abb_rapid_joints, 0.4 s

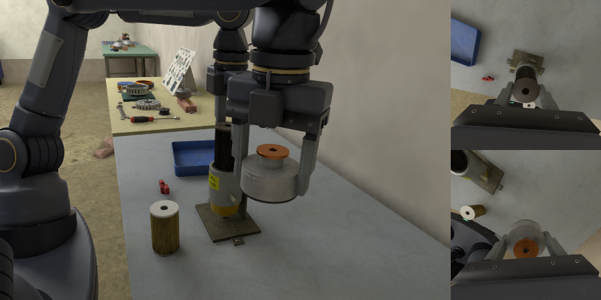R joints -8 10 9 84 -21 92 -23, 423 -215 248, 1 0 -100, 65 -76 0, 73. L joints -34 30 -2 72 -16 89 45, 461 36 223, 0 0 -100, 18 -98 0, 53. Torso joints 446. Base. Camera 242 -524 429, 33 86 -39, 94 -34 4
T_ROB_R: MoveAbsJ [-7.9,10.4,9.2,83.6,-21.0,91.6,-23.0], vmax, fine, tool0;
T_ROB_R: g_MoveTo 73.2;
T_ROB_L: MoveAbsJ [-33.9,30.2,-1.5,72.1,-16.0,88.9,44.8], vmax, fine, tool0;
T_ROB_L: g_MoveTo 52.5;
Set_torso [445.5];
Set_base [0.0,0.0,0.0];

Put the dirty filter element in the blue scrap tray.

T_ROB_R: MoveAbsJ [-7.9,10.5,9.2,83.5,-21.0,91.6,-23.0], vmax, fine, tool0;
T_ROB_R: g_MoveTo 62.0;
T_ROB_L: MoveAbsJ [-36.2,31.8,-1.2,54.9,-16.3,104.5,43.0], vmax, fine, tool0;
T_ROB_L: g_MoveTo 46.7;
Set_base [0.1,-0.1,0.0];
